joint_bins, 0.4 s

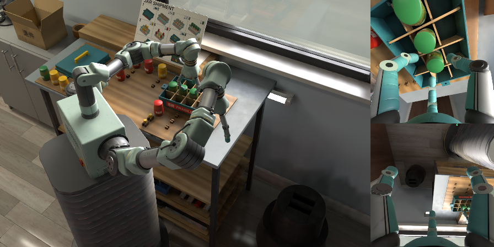R joints -23 132 55 96 -97 134 81, 377 -320 1274, 0 0 -100, 0 100 0, 142, tips 0 -82 147, 71 41 147, -71 41 147. L joints 88 27 -76 75 -140 128 39, 590 177 995, 0 0 -100, 79 61 0, 65, tips 0 41 146, 35 -20 146, -35 -20 147. Torso joints 357. Base. Camera -235 -1147 2340, 36 60 -72, 85 -53 -2

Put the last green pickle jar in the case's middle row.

128 128 128 128 128 128 128 255 128 128 128 128 128 128 128 128 128 127 180 132 193 137 137 134 123 128 128 128 128 128 128 128 128 128 128 128 128 128
